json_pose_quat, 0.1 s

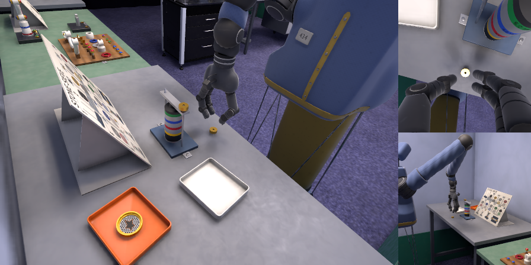R 543 -28 901, -1 0 -100, 25 -97 0, 33, tips 0 -29 177, 15 27 178, -15 27 178. Base. Camera 968 431 1347, -47 -60 -65, -82 56 8
{"arm": {"position": [0.543, -0.028, 0.901], "rotation": [0.000, -0.992, -0.125, 0.004], "gripper": 0.033, "thumb": [0.000, -0.029, 0.177], "index": [0.015, 0.027, 0.178], "middle": [-0.015, 0.027, 0.178]}, "base": [0.000, 0.000, 0.000]}

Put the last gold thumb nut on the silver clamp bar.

{"arm": {"position": [0.541, -0.029, 0.873], "rotation": [0.001, -0.987, -0.160, 0.005], "thumb": [0.000, -0.028, 0.177], "middle": [-0.015, 0.026, 0.178]}}
